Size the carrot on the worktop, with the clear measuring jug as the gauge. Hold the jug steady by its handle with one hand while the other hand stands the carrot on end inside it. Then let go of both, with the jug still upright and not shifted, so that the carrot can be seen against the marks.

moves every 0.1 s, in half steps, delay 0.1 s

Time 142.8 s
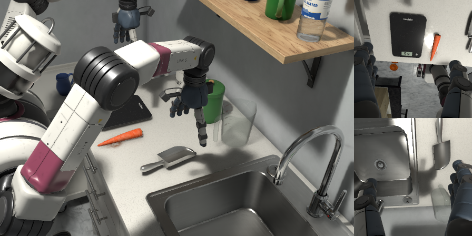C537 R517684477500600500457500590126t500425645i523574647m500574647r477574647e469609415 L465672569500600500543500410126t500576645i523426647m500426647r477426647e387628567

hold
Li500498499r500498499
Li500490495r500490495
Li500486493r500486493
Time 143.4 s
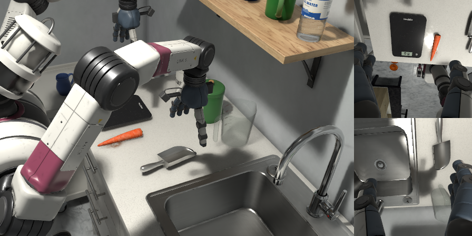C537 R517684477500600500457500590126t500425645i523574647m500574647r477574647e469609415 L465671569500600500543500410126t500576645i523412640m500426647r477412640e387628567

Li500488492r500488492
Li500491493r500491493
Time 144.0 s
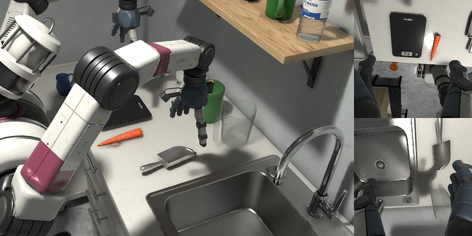C537 R517684477500600501458499591125t500427646i523570647m500570647r477570647e469609415 L465671569500600500543500410126t500573645i523398629m500429647r477398629e387628566

R496508514515516500500t500511499i500489499m500489499r500489499 L507490489499500504500t500489500m500511500
R492514523524528502500t500508499i500490499m500490499r500490499 L516496477499500510500t500491499m500511499
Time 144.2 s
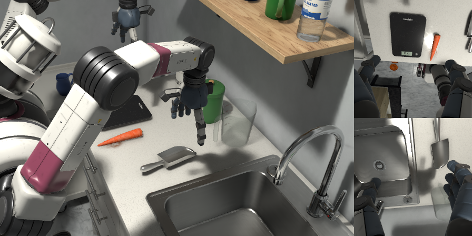C537 R516685478500600505463495593108t500436645i523562647m500562647r477562647e469608414 L465670568499600500543500410109t500565645i523398629m500438647r477398629e388627566

R491518529534536505500t500507500i500489500m500489500r500489500 L524514465498498514500t500493500m500511500
R491520533539542508500t500506500i500488500m500488500r500488500 L530532456500498516500t500494500m500511500
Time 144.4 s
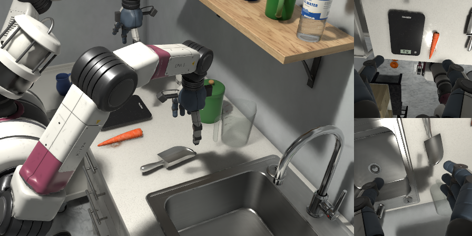C537 R515687482500599517476484596098t500440645i523555646m500555646r477555646e469607411 L467671565494600499543502410098t500560645i523398629m500445647r477398629e393626563

R489518536540544512500t500507500i500488500m500488500r500488500 L531548452500500516500t500494500m500512500
R488518538542544515500t500507499i500488500m500488500r500488500 L531558450498500516500t500493499m500512500e559510486
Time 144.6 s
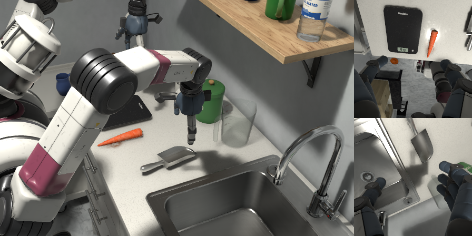C537 R514689486500595531493469595087t500443645i523548647m500548647r477548647e469607407 L471676559487599500543505410088t500557646i523398629m500452647r477398629e399625561

R488518538541544517500t500508499i500488500m500488500r500488500 L531566452498498514500t500492499m500512500e556518490
R487518536542542521500t500509500i500488500m500488500r500488500 L529568454498498514500t500491500m500505500
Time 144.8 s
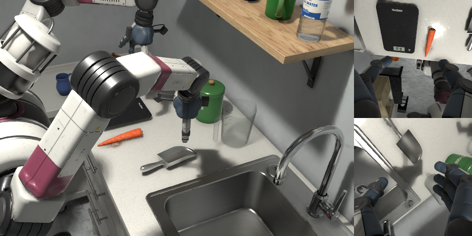C537 R513690490501589545510455589076t500447645i523541647m500541647r477541647e471607404 L474683554482598499543507410076t500553645i523398629m500459647r477398629e405627560

R487520536541542525500t500510500i500488500m500488500r500488500 L526570455498500514500t500491500m500505500
R489522536539542527500t500511500i500495500m500495500r500495500 L526570457499500512500t500491500m500504500
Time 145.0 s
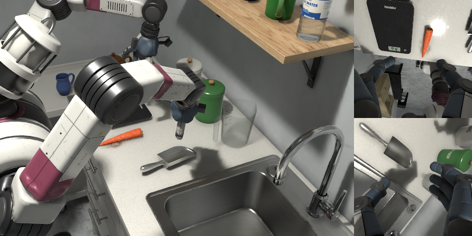C537 R512692495501581558528444578063t500452645i523534647m500534647r477534647e474608400 L477690549476597498543509410070t500548645i523398629m500461647r477398629e411629558

R488526538536540528500t500511500i500495500m500495500r500495500 L520574462499498512500t500491500e548528490
R490528539536540530500t500512500 L517576465499498512500t500491500e548534492
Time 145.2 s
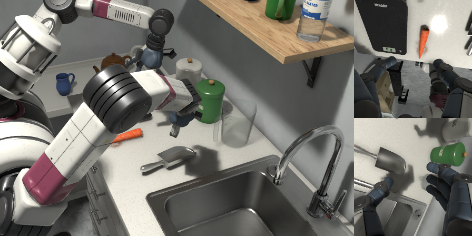C537 R510695500504571570549438561053t500460645i523530647m500530647r477530647e479611398 L479700544471596498543511410060t500542645i523398629m500464647r477398629e417632556

R495532536533542531500t500504500i500499500m500499500r500499500 L514574471499500510500t500497500i500501501m500509499r500501501
R498536532531544531500t500508499i500495499m500495499r500495499 L511568474500500508500t500489498i500505504m500522495r500505504
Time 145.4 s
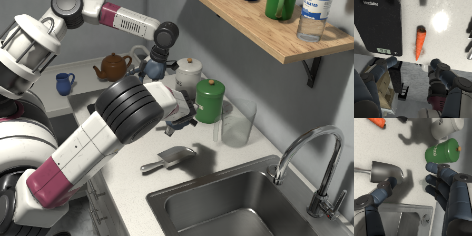C537 R510698503506565576561438549048t500464645i523529647m500529647r477529647e485617395 L480706542468595498542513410056t500539645i523398629m500466647r477398629e422635555

R498536531527546530500t500504500i500499500m500499500r500499500 L505560481498500506500t500496499i500500499m500504499r500500499
R503538530526548527500t500505500 L501554488498500506500t500499500i500498498m500492501r500498498
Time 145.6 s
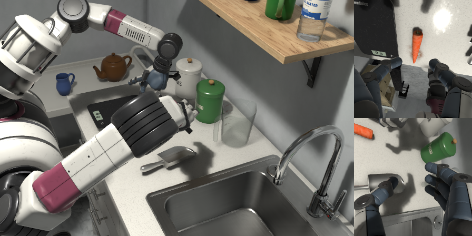C537 R510703507515557581578443526043t500467645i523528646m500528646r477528646e492624394 L481714539465594498542514410042t500535644i523400631m500476645r477400631e425638554

R508538527525550525500t500509498i500497499m500497499r500497499 L500544494
R513536520525550523500t500502500i500501500m500501500r500501500 L499536496e506520508
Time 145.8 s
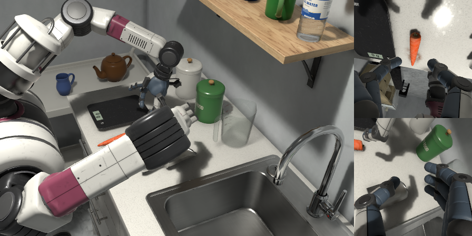C537 R511706510523553582584447511040t500470645i523527646m500527646r477527646e498632395 L481718538464593498542514410050t500536645i523398629m500468646r477398629e427640554

R516530517526550519500 L497524497
R517528515527552517500 L496516499
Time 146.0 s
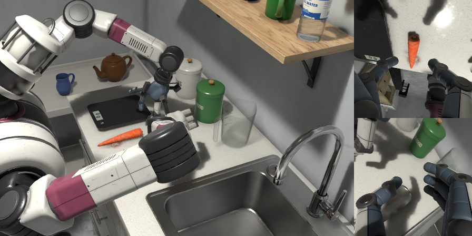C537 R513709511534547581588454490039t500471644i523528646m500528646r477528646e503642396 L480721538464593498542514410053t500536645i523397629m500466646r477397629e428642555

R520524511529552516500 L500506500
R521522506529552514500
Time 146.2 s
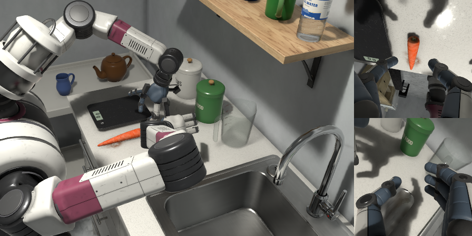C537 R515712512547542578587462469040t500470645i523528646m500528646r477528646e506650399 L480722538464593497542514410053t500537645i523397629m500466646r477397629e428642555

R522520504532550510500
R520516501537550510500
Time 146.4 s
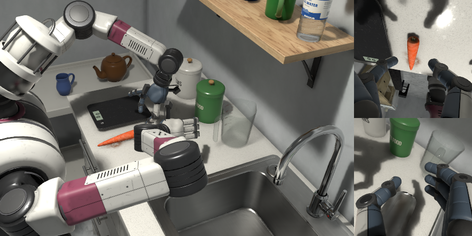C537 R518714513559536573581470449041t500470645i523529646m500528646r477528646e508658404 L480722538464593498542514410053t500537645i523397629m500466646r477397629e428642555

R519514499537546508500
R519512499535542507500
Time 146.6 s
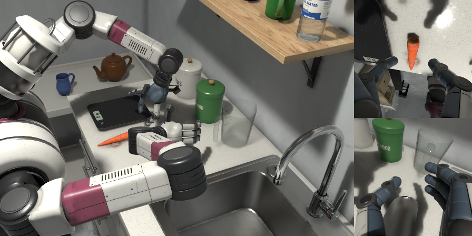C537 R520715512572527564569484429041t500470645i523529646m500529646r477529646e509665408 L480722538464593498542514410053t500537645i523397629m500466646r477397629e428642555

R520510501532536504500
R518510503526528503500
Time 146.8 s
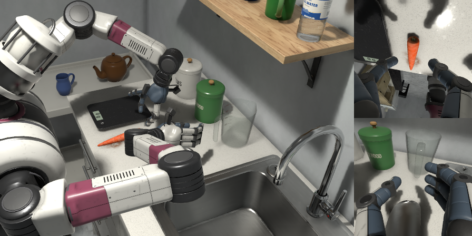C537 R522716512578522559561492422041t500470645i523529646m500529646r477529646e509671412 L480722538464593497542514410053t500537645i523397629m500466646r477397629e428642555

R515508504518518501500
R515506504510510501500
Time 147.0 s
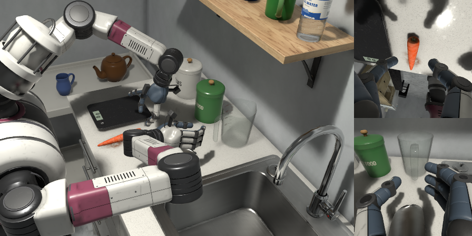C537 R524717513582519554556498417041t500470645i523529646m500529646r477529646e508675415 L480722538464593497542514410053t500537645i523397629m500466646r477397629e428642555

R511504505506504500500
hold
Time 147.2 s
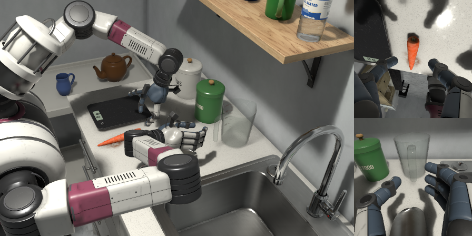C537 R525717513583517553554500416041t500470645i523529646m500529646r477529646e508676416 L480722538464593497542514410053t500537645i523397629m500466646r477397629e428642555

hold
Rt500501500 L498502499t500499500m500501500
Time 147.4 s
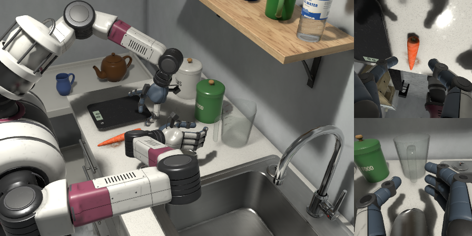C537 R525717513583517553554500416041t500470645i523529646m500529646r477529646e508676416 L480722538464593497542514410053t500537645i523397629m500466646r477397629e428642555

R503504503i500499500m500499500r500499500 L496508501t500498500i500501501m500503500r500501501
R510508509498502499500t500507499i500497500m500497500r500497500 L494518500499500502500t500492499i500503503m500511498r500503503
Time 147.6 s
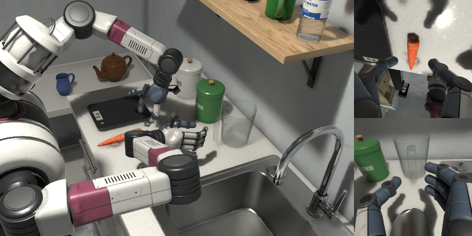C537 R526718513583517553554500416040t500470645i523528646m500528646r477528646e508676416 L480722538464593497542514410052t500536645i523397629m500467646r477397629e427642555

R519516515t500501500i500499500m500499500r500499500 L489534501t500497500i500500501m500503500r500500501
R527522522t500507498i500496499m500496499r500496499 L483548502t500491499i500504503m500511498r500504503
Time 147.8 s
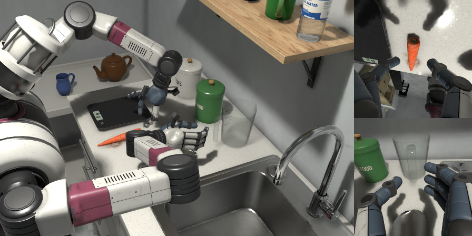C537 R528719515583517552553500415036t500473644i523527646m500527646r477527646e507677417 L479726538463593497542514410042t500532645i523398630m500472645r477398630e428643555

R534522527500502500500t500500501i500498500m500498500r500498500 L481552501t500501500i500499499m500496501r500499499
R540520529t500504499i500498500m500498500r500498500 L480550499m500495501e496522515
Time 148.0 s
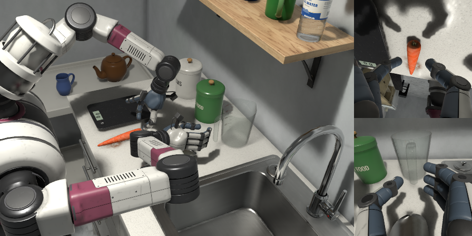C537 R531722518584517552553500415032t500475644i523525646m500525646r477525646e507679419 L477731538463593497542514410037t500530644i523402633m500475645r477402633e428645556

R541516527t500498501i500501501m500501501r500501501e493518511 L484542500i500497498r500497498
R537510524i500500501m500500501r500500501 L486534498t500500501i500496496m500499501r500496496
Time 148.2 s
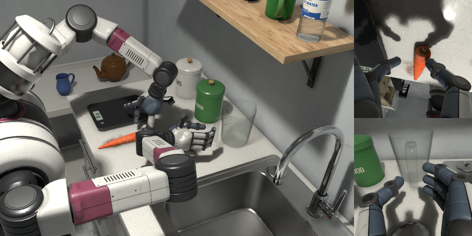C537 R536723521584517551552500415032t500475644i523525646m500525646r477525646e506681421 L475736538463593497542514410045t500532644i523400631m500469646r477400631e427647558

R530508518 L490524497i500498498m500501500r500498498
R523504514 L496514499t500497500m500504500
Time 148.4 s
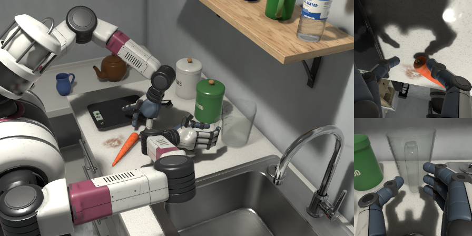C537 R539724523584517551552500415034t500474645i523525647m500525647r477525647e505682422 L474739538463593497542514410045t500532645i523398630m500470647r477398630e427648558

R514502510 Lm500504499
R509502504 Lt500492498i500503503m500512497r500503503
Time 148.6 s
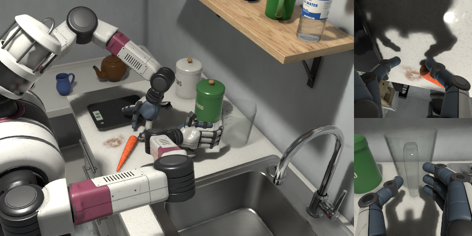C537 R541724524584517551552500415034t500474645i523525647m500525647r477525647e505682422 L474740538463593497542514410041t500531645i523398629m500472646r477398629e427648558

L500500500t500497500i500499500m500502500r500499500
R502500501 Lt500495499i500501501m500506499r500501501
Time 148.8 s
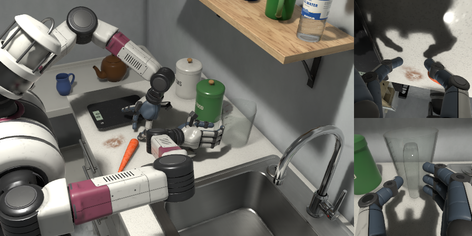C537 R542725524584517552552500415034t500474645i523525647m500525647r477525647e505682422 L474740538463593497542514410032t500527644i523398630m500477645r477398630e427648558

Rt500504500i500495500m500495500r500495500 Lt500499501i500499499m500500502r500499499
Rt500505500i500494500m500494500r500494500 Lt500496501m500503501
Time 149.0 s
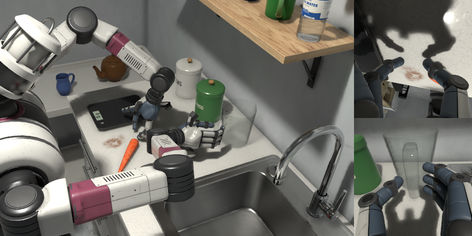C537 R542725524584517552552500415032t500474645i523524647m500524647r477524647e505682423 L474740538463593497542514410030t500526644i523399631m500478646r477399631e427648559

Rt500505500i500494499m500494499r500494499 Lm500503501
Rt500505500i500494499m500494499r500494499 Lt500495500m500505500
